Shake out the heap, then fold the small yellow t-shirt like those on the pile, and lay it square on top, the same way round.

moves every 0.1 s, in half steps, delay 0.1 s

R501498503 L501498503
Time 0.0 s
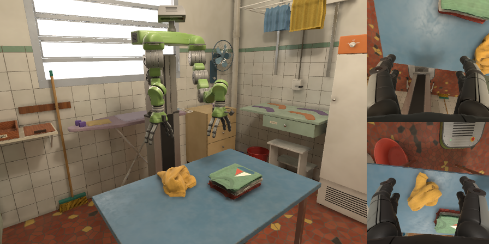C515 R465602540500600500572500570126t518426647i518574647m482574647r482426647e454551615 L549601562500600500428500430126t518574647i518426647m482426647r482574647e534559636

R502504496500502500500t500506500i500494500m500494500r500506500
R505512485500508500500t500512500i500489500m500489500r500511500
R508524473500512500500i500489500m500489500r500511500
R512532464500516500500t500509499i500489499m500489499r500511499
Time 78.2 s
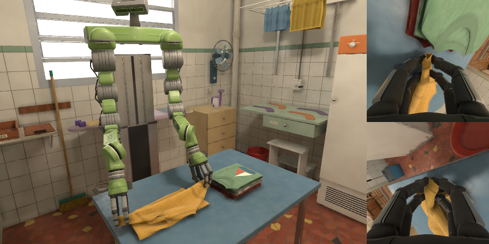C515 R440640425517587453481550585000t519497647i518512648m482511647r482495647e405577528 L522640487532587461569451447000t519508647i518493648m482492648r482508648e485576586

Re501528498 L499496502e500524500
Re501530498 Le500528500
Re501532498 Le500530500
Re501536498 Le500534500
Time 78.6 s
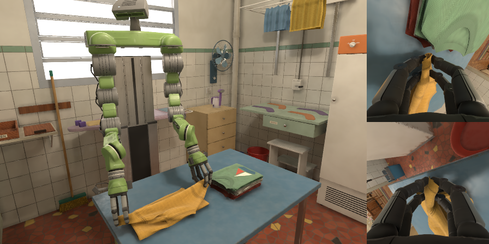C515 R440640425517587453482550585000t519497647i518512648m482511647r482495647e405583528 L522640487532587461569451447000t519508647i518493648m482492648r482508648e485582587

Re502538496 Le501536498
Re502538496 Le501538498
Re502536495 Le502536496
Re502534495 Le502532496
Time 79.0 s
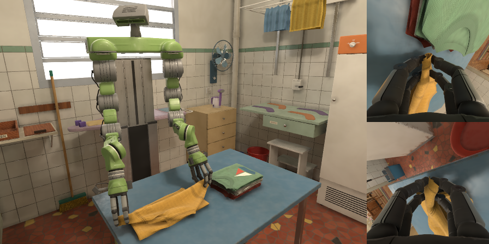C515 R440640425517586453482550585000t519497647i518512648m482511647r482495647e405591528 L522640487532587461569451447000t519508647i518493648m482492648r482508648e485590587

Re503532493 Le502530496
Re503530493 Le502528495
Re503528493 Le502528495
Re502526490 Le501526494
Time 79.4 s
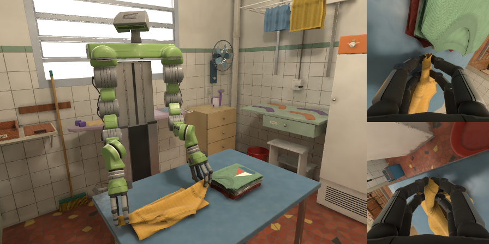C515 R440640425517586453482550585000t519497647i518512648m482511647r482495647e405598527 L522640487532587461569451447000t519508647i518493648m482492648r482508648e485596586

Re501526492 Le501526492
Re502524490 Le501524492
Re501522492 Le501522494
Re501520492 L501500503e501520494
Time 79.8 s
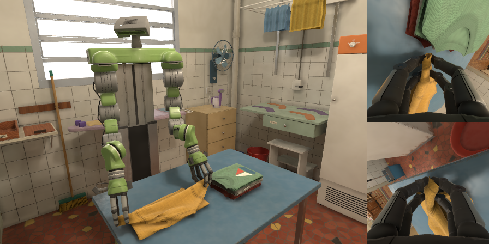C515 R440640425517586453482550585000t519497647i518512648m482511647r482495647e405603526 L522640487532587461569451447000t519508647i518493648m482492648r482508648e486601586

Re501518492 Le501518494
Re503516493 Le501516494
R501500503e503514493 Le501514494
Re503514493 Le501514494
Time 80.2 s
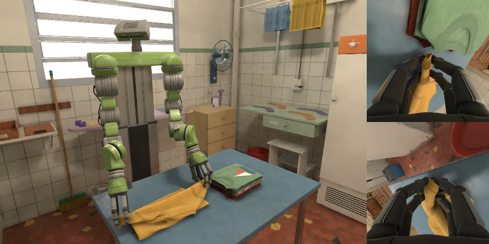C515 R440640425517587453482550585000t519497647i518512648m482511647r482495647e406607525 L522640487532587462569451447000t519508647i518493648m482492648r482508648e486604585

Re501514492 Le501514494
Re501512492 L499500502e501514494
Re501510494 Le501512494
Re501508494 Le500510496
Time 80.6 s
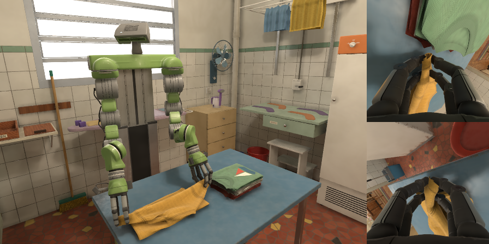C515 R440640425517587453482550585000t519497647i518512648m482511647r482495647e406610524 L522640487532587461569451447000t519508647i518493648m482492648r482508648e486607584

R499500502e501508494 Le500508496
Re501508494 Le500508496
Re501508494 Le500508496
hold
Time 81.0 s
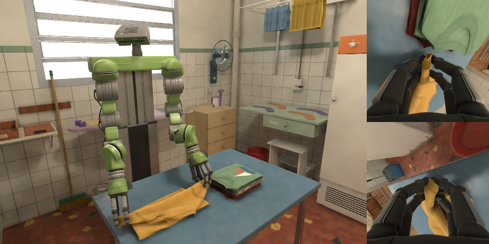C515 R440641425517587453482550585000t519497647i518512648m482511647r482495647e406612524 L522640487532587461569451447000t519508647i518493648m482492648r482508648e486609584

hold
hold
hold
R505498493497500501500e504508491 L503500493498500499500e502510490
R509498484496500500500 L507500484497500497500
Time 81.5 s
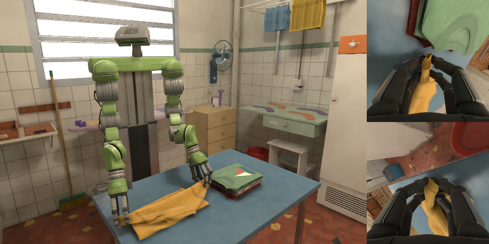C515 R440641425517587453482550585000t519497647i518512648m482511647r482495647e406612523 L522640487532587461569451447000t519508647i518493648m482492648r482508648e486610583

R514500478496500500500 L513502475495500496500
R517498472495498498500 L516498470495502496500
R517500471493498497500 L517502471495502496500
R517500471492500499500 L517500471493500495500
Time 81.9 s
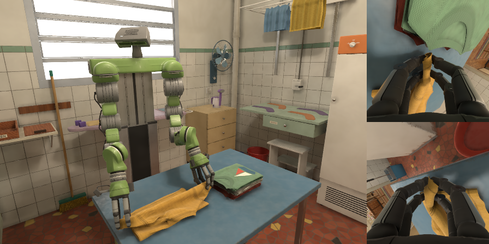C515 R444640420518585450481553583000t519497647i518512648m482511647r482495647e408612520 L525641481534585459567448448000t519508647i518493648m482492648r482508648e487610579

R521498472492500499500 L518502473493500495500
R521500472 L519500471
R521500472496500498500 L521502472497500497500
R521500472495500498500 L522502470495500496500
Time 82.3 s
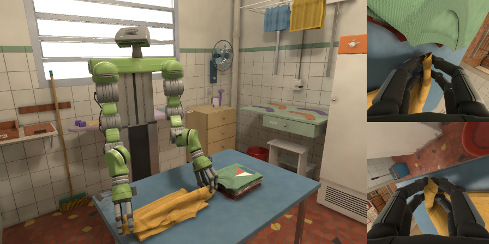C515 R448641413519582447482556581000t519497647i518512648m482511647r482495647e410610516 L529641475536582456566444449000t519508647i518493648m482492648r482508648e489609574

R522502475495500498500 L521502472
R520502474494500499500 L522502475496502498500
R523500473 L523500473495502498500
R522504475496500498500 L522504475495500496500
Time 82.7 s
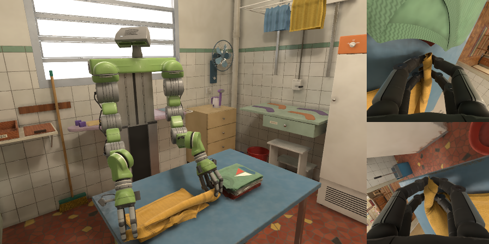C515 R452642407519580444482559578000t519497647i518512648m482511646r482495647e413608512 L533642469537581454564442450000t519508647i518493648m482492648r482508648e491608570

R520502480 L520500480
R513502486496498498500 L515502487
R507498494 L507498494498500499500
hold
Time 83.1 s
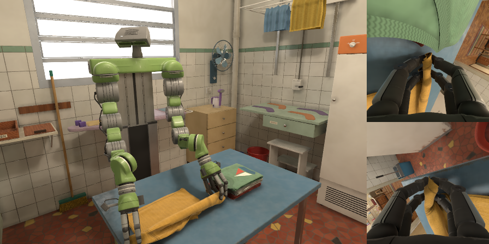C515 R456642402521579442482561577000t519497647i518512648m482511646r482495647e414606509 L537643464539579453564440452000t519508647i518493648m482492648r482508648e492607567

L499498502
hold
hold
R499498502502502501500t499531478i500455468m500458470 L499496502502500501500t499468479i500544466m500545466r500454464
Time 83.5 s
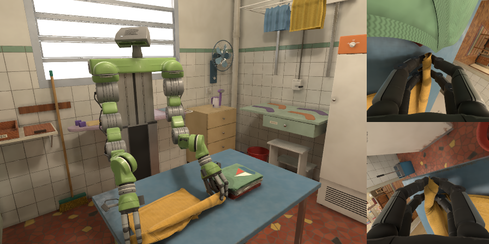C515 R456642403521579442482561577000t519497647i518512648m482511646r482495647e414606509 L537642464539579453563440452000t519508647i518493648m482492648r482508648e492607567

R499496502504502502500t500518487i500468480m500471482r500528480 L499496502503500503500t499480487i500531479m500532479r500468478
R499492502505500502500t500491498i500496495m500499496r500498496 L498494504505500504500t499505497i500500495m500501495r500499494
R499492502507500503500t500476500i500519499m500520500r500474500 L500494504507500505500t500524500i500476499m500477499r500523499
R498492504509500504500t499471500i500525500m500525501r500470500 L501492503506500507500t500527500i500471499m500472499r500528498
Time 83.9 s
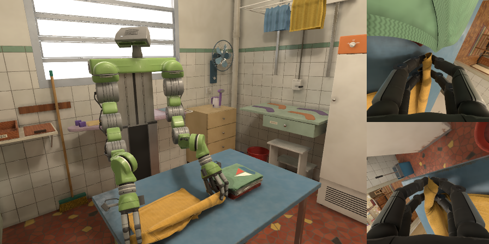C515 R456642403519581444482559579001t519493645i518510645m482511645r482493645e415605508 L537642464537581455565442450001t518510645i518493645m482491646r482509646e492606566

R498492504510500502500t500474501i500526502m500526502r500470501 L499492502508498508500t500523501i500472501m500472500r500528500
R498492504510500502500t500488500i500512501m500512501r500487500 L498494504508498508500t500508500i500487500m500487500r500513500
R499492502510500502500t500497500i500503500m500503500r500497500 L498492504508498506500i500497500m500497500r500503500
R499494502509500504500 L500494504507500505500
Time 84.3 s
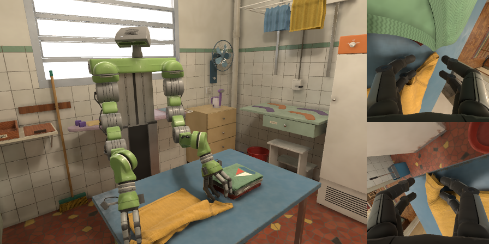C515 R455641403517585450481553583054t519465647i518535647m482536647r482464646e416602504 L537641465534585459568448448054t519535646i518465646m482464646r482536646e494604562

R498494504509502504500r500502500 L499492502506500507500t500499500
R500492504509502504500m500499500 L499494502508498508500
R500492504508500501500 L499492502508498508500
R499494502508500501500 L498496504
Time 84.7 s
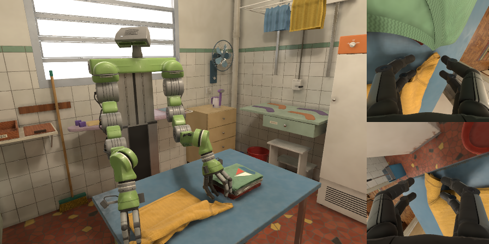C515 R455640403515588456481547586053t518465647i518534647m482535647r482466646e417599501 L536640465530588464571454446052t519534647i518466646m482465646r482534646e495601559

R497494501 L500494504503500503500
hold
hold
hold
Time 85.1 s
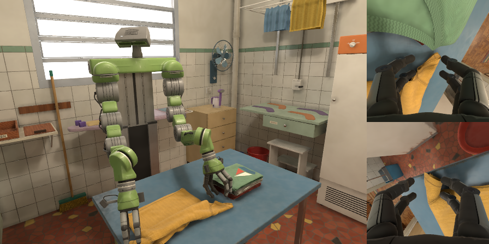C515 R455639403515590458480544588053t518465647i518534647m482534647r482466646e418597500 L536639465528590466572457445052t519534647i518466646m482466646r482534646e496600559

R501498503
hold
R501498503
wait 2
R492476514507500503500 L491478511505500504500
R482454525515500505500 L482458521511500509500
R473440536521500507500 L471442531516498514500
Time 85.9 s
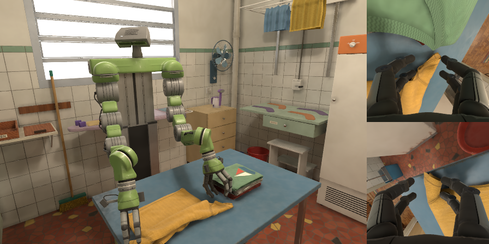C515 R454636405513591461480541589053t518465647i518534647m482534647r482466646e418596499 L535637466526591468572459444052t519534647i518466646m482466646r482534646e496598558

R469444545525500509500 L463444538521498518500
R469460554524492510500 L457460542521504516500
R473482560521484512500 L453480543520510513500
R479496567519478511500 L445494539517514512500
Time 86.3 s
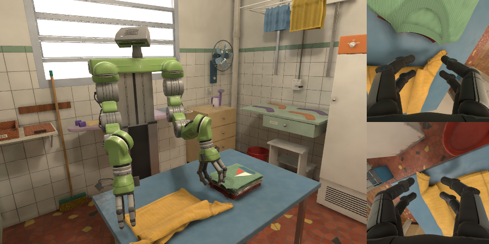C515 R449627415509597476475526593053t518465647i518534647m482534647r482466646e417592499 L527628474516597480575474439052t519534647i518466646m482466646r482534646e495592557

R487500573517474510500 L438498536517516512500
R497502582517472510500 L429502532517516512500
R504504589517472510500 L423504527516516509500
R510506596516472509500 L413506523516518509500
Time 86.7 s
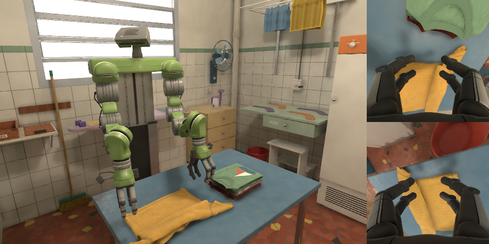C515 R447628432505599490455512588053t518465647i518534647m482534647r482466646e416594505 L512628481507599490569488428052t519534647i518466646m482466646r482534646e491590559

R514508598516472509500 L412508522516518509500
R515508585514478508500 L425508517513514510500
R513508565510484507500 L442508512510510507500
R509506539507490503500 L469504506
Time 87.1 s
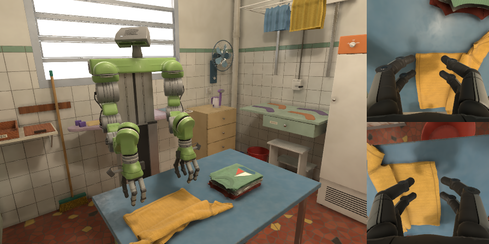C515 R449629448501600497442503581053t518465647i518534647m482534647r482466646e416594515 L497630485501600498562498421052t519534647i518466646m482466646r482534646e487588559

hold
hold
hold
hold
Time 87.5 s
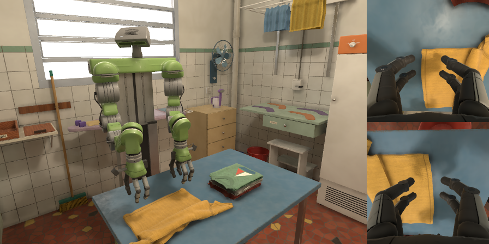C515 R450630451500600500439500579053t518465647i518534647m482534647r482466646e416594516 L494630485500600500560500420052t519534647i518466646m482466646r482534646e486588559

hold
R493504497 L497506503
R487512490498498499500 L493516501498500499500
R481522483496496498500 L490524498
R478526481496494498500 L488528497496500498500
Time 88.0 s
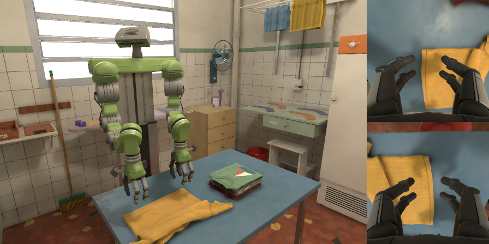C515 R448632449501600499438501578053t518465647i518534647m482534647r482466646e415596515 L493633485501600499561499420052t519534647i518466646m482466646r482534646e486590560

R479528482496494498500 L488532497495500498500
R482530486496494498500 L491534500
R487532490497496497500 L493532501496500498500
R492532494497496497500 L495530502496500498500
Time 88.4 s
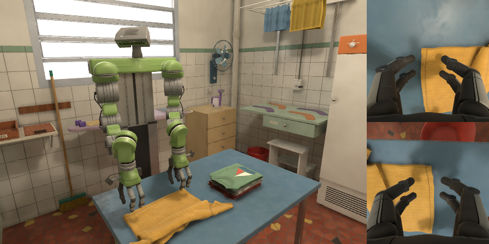C515 R444638445502600497435503576053t518465647i518534647m482534647r482466646e413601514 L492639484502600497560497420052t519534647i518466646m482466646r482534646e485594561

R496534498496496498500 L498532504
R497534501 L501532503
R498528504 L501526503498500499500
R499520502 L502518501
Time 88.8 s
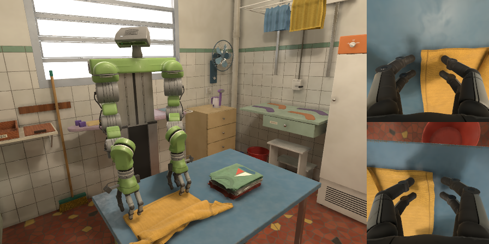C515 R443646445503600496434505575053t518465647i518534647m482534647r482466646e412605515 L491647484503600496560495421052t519534647i518466646m482466646r482534646e484598563

R501510503 L499510502
R501502503
R501502503 Li500500501
Lm500500501
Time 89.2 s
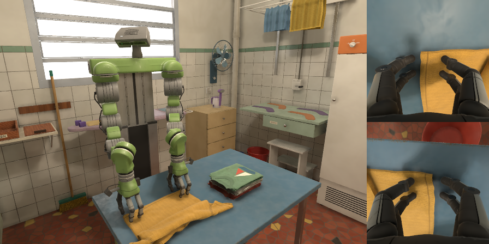C515 R443647445503600496434505575053t518465647i518534647m482534647r482466646e412605516 L491647484503600496560495420052t519534647i518466646m482466646r482534646e484598563

Rt500503500i500497500m500497500r500503500 Lt500497500i500502501m500502501r500498500
Rt500505500i500495500m500495500r500505500 Lt500495500i500504500m500504500r500495500
Li500505500m500505500
Rt500505500i500495500m500495500r500505500 Lt500495500r500495500
Rt500505500i500495500m500495500r500505500 Lt500495500i500504500m500504500r500495500
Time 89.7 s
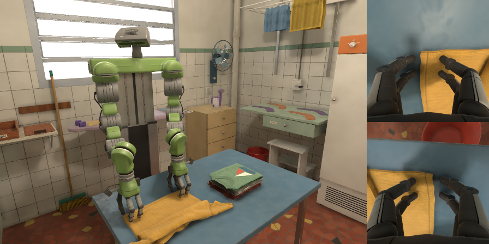C515 R443647445503600496434505575045t518470647i518531647m482531646r482470647e412605516 L491647484503600496560495420045t519530647i518468646m482468646r482531646e484598562

Rt500505500i500495500m500495500r500505500 Lt500495500i500504500m500504500
Rt500505500i500495500m500495500r500505500 Lt500495500m500504500r500496500
Rt500505500i500495500m500495500r500505500 Lt500495500i500504500m500504500r500496500
Rt500505500i500495500m500495500r500505500 Lt500495500m500504500r500496500
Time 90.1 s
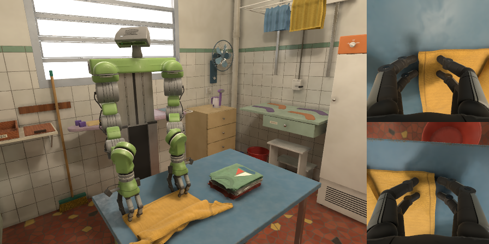C515 R443647445503600496434505575034t518476647i518526647m482526646r482475647e412606516 L491647484503600496560495420037t519524647i518471646m482471646r482526646e484598562

Rt500505500i500495500m500496500r500505500 Lt500495500i500504500r500496500
Rt500505500i500495500m500496500r500505500 Lt500495500i500504501m500504501r500496500
Rt500505500i500495500m500496500r500505500 Lt500495500m500504501r500496500
Rt500505500i500495500m500496500r500505500 Lt500495500i500504501r500496501
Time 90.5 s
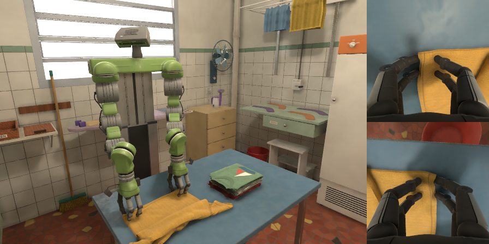C515 R443647445503600496434505575022t518482647i518520646m482521646r482481647e412606516 L491647484503600496560495420028t519518647i518474646m482474646r482522646e484598562

Rt500505500i500495500m500496500r500505500 Lt500495500i500505500m500505500r500496500
Rt500505500i500495500m500496500r500505500 Lt500495500i500505500m500505500r500495500
Rt500505500i500495500m500496500r500505500 Lt500495500i500505500m500505500r500494500
Rt500505500i500495500m500496500r500505500 Lt500495500i500505500m500505500r500495500
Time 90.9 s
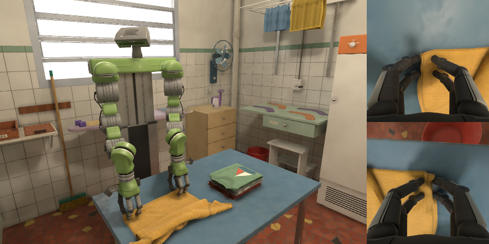C515 R443647445503600496434505575011t518488647i518515647m482517646r482486647e412606516 L491647484503600495560495420018t519512647i518478646m482479647r482517647e484598563

R499500502t500505500i500495500m500496500r500505500 Lt500495500i500505500m500505500r500495500
Rt500506500i500494500m500496500r500505500 Lt500495500i500505500m500505500r500495500
Rt500506500i500494500m500496500r500505500 L500504504t500495500i500505500m500505500r500495500
Rt500506499i500494499m500495500r500505500 Lt500495500i500505500m500505500r500495500
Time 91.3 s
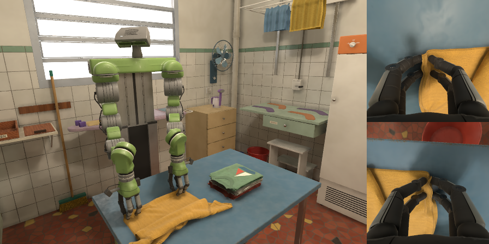C515 R443647445503600496434505575002t518493647i518511647m482513647r482491647e412606516 L491647484503600495560494421007t519506647i518484646m482484647r482511647e484598563

Rt500502499i500492499m500495500r500506500 Lt500495500i500505500m500505500r500495500
Ri500496499m500494500r500506500 Li500505500m500505500r500494500
Rm500493499r500507499 Lt500499500i500506500m500506500r500494500
Rm500492499r500502499 Li500507499m500506499r500493499
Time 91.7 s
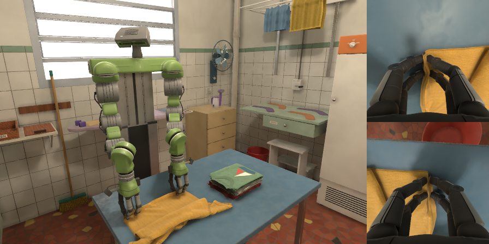C515 R443647445503600495434506575001t518492648i518509648m482511648r482493648e412606516 L491647484503600495560494421002t519503648i518485648m482488647r482508648e484598563

Rm500491498 Li500508499m500507499r500492499
Rt500513494i500480491m500481491r500520490 Lt500499499i500508499m500508499r500497499
Rt500524486i500465479m500467479r500535478 Lt500491496i500512495m500511495r500488494
Rt500532478i500455466m500457466r500546465 Lt500479488i500528484m500528484r500472483
Ri500456466 Lt500469480i500540472m500540471r500458469
Lt500467477i500544467m500544467r500455465
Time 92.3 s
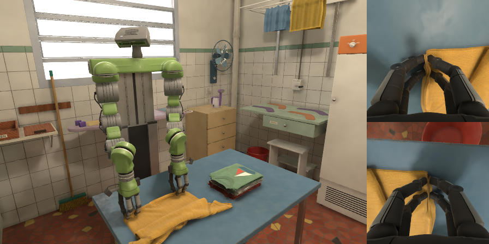C515 R443647445503600496434506575000t518493647i518509648m482509648r482493648e412606516 L491647484503600495560494421000t519504647i518488647m482490647r482506647e484598563

Rm500457467 Li500544468m500543468
Lr500456466
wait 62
R504484500496502498500 L505488498499500497500
R509464495492506494500 L512468492495500496500
R514440489488508493500 L519446482489500491500
R517426486484510491500 L522432479487500490500
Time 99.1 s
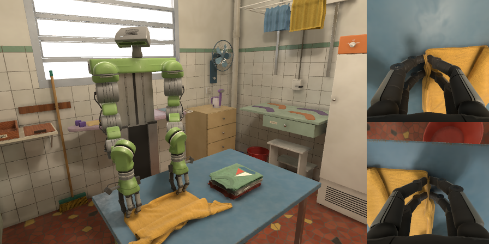C515 R445643444506600492436510576000t518493647i518509648m482509648r482493648e412604516 L493643482505600493560491421000t519504647i518488647m482490647r482506647e484597562

R521422483483508490500 L523426477483500488500
R521426481481506487500 L526426476483500488500
R522426479481502487500 L526428476482500486500
R523426477481500487500 L526428476480500485500
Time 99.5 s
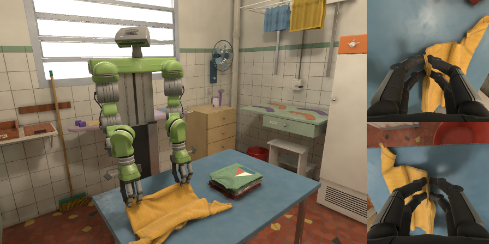C515 R449627439513597479441524577000t518493647i518509647m482509648r482493648e413601515 L498628476514597481559477423000t519504647i518488647m482490647r482506647e485593560

R526428476480500487500 L524428476480500485500
R526428476480502487500 L524428476482500486500
R526430476480502487500 L526430476482500486500
R527430475480500487500 L526430476480500485500
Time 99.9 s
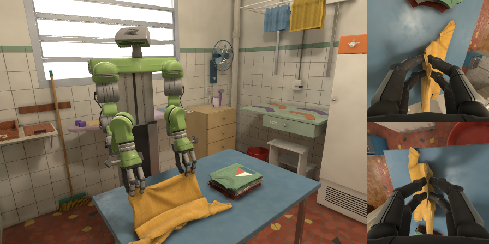C515 R454612433521592466445540573000t518493647i518509647m482508647r482493648e415598512 L504614471524592469556461427000t519504647i518488647m482490647r482506647e484591558

R529432474480500487500 L527430475480500485500
R527430473480500487500 L527430475480500485500
R527430473480502487500i500456467 L527430475480500487500
R527430475480502487500 L527430475480500487500
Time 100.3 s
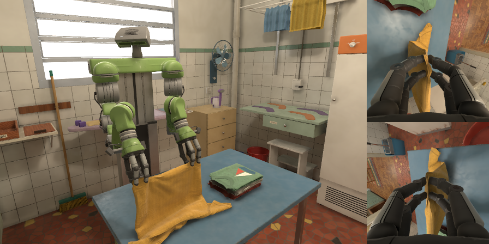C515 R460598427529584454449554567000t518493647i518509647m482508647r482493648e417595509 L509599465533584457551446433000t519504647i518488647m482490647r482507648e485589555

R528430475481500487500 L527430473482500486500
R529432474483500488500m500458468 L527432473482500486500
R528432471483500488500 L527432473481500487500
R527432473481502487500 L527432473481500487500
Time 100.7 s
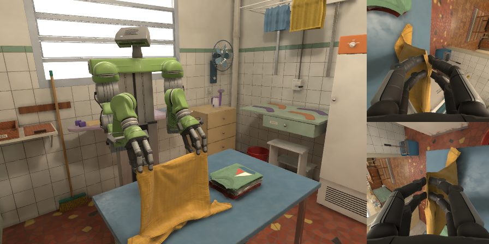C515 R466584420536575444455566559000t518493647i518509647m482508647r482493648e420591504 L515585458540575447545433440000t519504647i518488647m482490647r482507648e486586551

R527432473481502487500 L528430471483500488500
R529432474481500487500 L528432471484500486500
R528432471481500487500 L528432471482500486500
R528434471483502488500 L528434471481500487500
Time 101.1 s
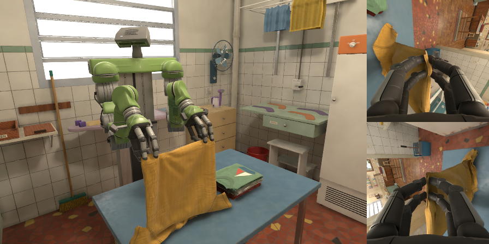C515 R472570414541564435461577551000t518493647i518509647m482508647r482493648e423586500 L521570451547564439539423449000t519504647i518489647m482491646r482507648e487581546

R528432471483502488500 L528434471483500488500
R530434472481500487500 L531434470483500488500
R531434470481500487500 L531434470482500486500m500542470
R528436471483500488500 L528436471481500487500
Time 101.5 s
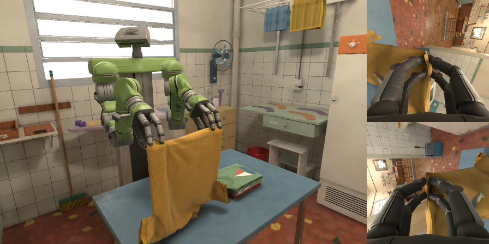C515 R480555406546551427469586540000t518493647i518509647m482508647r482493648e427581496 L529555443552551432531414459000t519504647i518489647m482491646r482507648e489577542

R524446476485502489500 L523446477485500489500i500543469
R516460483489502491500 L518460484490500493500r500455465
R508480492493500495500 L510478493493500495500
R502490501
